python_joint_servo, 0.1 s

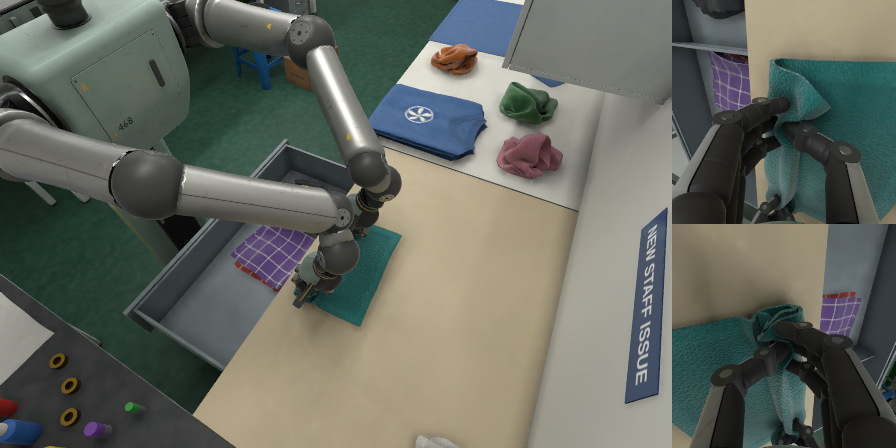R joints 96 -3 -135 53 -68 51 -35, 560 -65 817, -38 3 -92, -93 -1 38, 1, tips 0 -5 142, 23 0 143, 0 14 148, -23 5 145. L joints 96 3 -132 56 -72 47 -41, 557 114 819, -39 -2 -92, 92 -1 -39, 3, tips 0 8 142, 23 -3 144, 0 -13 147, -23 -6 145. Torso joints 694. Base. Camera 833 -357 1592, -32 49 -81, 87 49 -4
right.servo_j([1.679, -0.057, -2.356, 0.919, -1.178, 0.888, -0.618])
right.gripper.move(0.001)
right.move_thumb(0.000, -0.005, 0.142)
right.move_index(0.023, 0.000, 0.143)
right.move_middle(0.000, 0.014, 0.148)
right.move_ring(-0.023, 0.005, 0.145)
left.servo_j([1.679, 0.056, -2.306, 0.975, -1.257, 0.815, -0.714])
left.gripper.move(0.003)
left.move_thumb(0.000, 0.008, 0.142)
left.move_index(0.023, -0.003, 0.144)
left.move_middle(0.000, -0.013, 0.147)
left.move_ring(-0.023, -0.006, 0.145)
torso.move(0.694)
base.move(0.000, 0.000, 0.000)

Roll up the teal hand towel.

right.servo_j([1.682, -0.031, -2.323, 0.958, -1.175, 0.828, -0.588])
right.gripper.move(0.000)
right.move_thumb(0.000, 0.008, 0.135)
right.move_index(0.023, -0.002, 0.141)
right.move_middle(0.000, -0.003, 0.142)
right.move_ring(-0.023, -0.005, 0.141)
left.servo_j([1.680, 0.069, -2.292, 0.997, -1.251, 0.780, -0.696])
left.gripper.move(0.000)
left.move_thumb(0.000, -0.004, 0.136)
left.move_index(0.023, 0.001, 0.142)
left.move_middle(0.000, 0.001, 0.141)
left.move_ring(-0.023, 0.001, 0.142)
